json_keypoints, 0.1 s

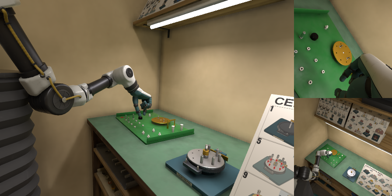R 546 -305 91, -4 -18 -98, 97 -25 0, 7, tips 15 31 124, 15 63 125, 6 43 74, -10 41 66, -21 39 60. Base. Camera -162 -671 323, 88 43 -19, 44 -90 4
{"arm": {"points": [551.4, -283.2, 209.0, 533.0, -301.2, 91.1, 559.0, -308.0, 91.1], "thumb": [15.0, 31.2, 124.4], "index": [15.5, 62.9, 125.1], "middle": [6.5, 43.2, 74.5], "ring": [-9.7, 40.7, 66.1], "little": [-21.2, 38.9, 59.7]}, "base": [0.0, 0.0, 0.000]}

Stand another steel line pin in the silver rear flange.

{"arm": {"points": [573.5, -226.7, 205.1, 558.0, -247.7, 87.3, 584.4, -251.1, 87.4], "thumb": [15.4, 31.4, 124.4], "index": [15.4, 62.9, 125.1], "middle": [6.4, 43.2, 73.8], "little": [-21.0, 38.8, 59.7]}}
